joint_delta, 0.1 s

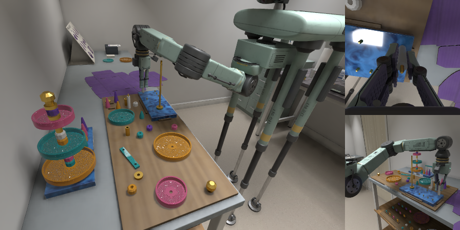R joints -21 111 82 100 68 94 88, 637 -264 87, 0 0 -100, 18 -98 0, 12. Torso joints 597. Base. Camera 836 596 450, -35 -77 -53, -93 37 7

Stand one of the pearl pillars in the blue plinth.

R499496505505505495498488 B500500500
